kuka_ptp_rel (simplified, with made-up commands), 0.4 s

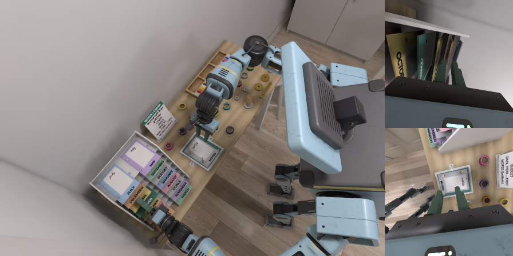R joints 126 24 -94 91 -82 74 2, 544 -41 214, 11 23 -97, 91 -42 0, 30. L joints 87 48 -74 77 83 11 80, 745 272 191, 90 -44 1, -1 2 100, 14. Torso joints 413. Base. Camera 417 404 1224, 16 -42 -89, -98 -18 -9

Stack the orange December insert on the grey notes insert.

R: PTP_REL {A1 0.05, A2 -0.01, A3 0.00, A4 0.10, A5 -0.02, A6 0.01, A7 0.12}
L: PTP_REL {A1 3.70, A2 -4.37, A3 -4.45, A4 -6.74, A5 -5.66, A6 1.65, A7 7.82}
